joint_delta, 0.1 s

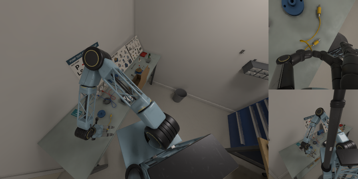R joints -22 62 50 130 91 -58 77, 304 378 88, 19 -18 -96, -44 -89 8, 0, tips 0 -13 159, 30 94 177, 0 5 162, -30 94 177. Torso joints 693. Base. Camera 8 176 986, 56 -23 -80, -38 -93 0

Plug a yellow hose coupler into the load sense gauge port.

R477522491476498498522500t500511493i500500500m500484488r500500500 B500500500
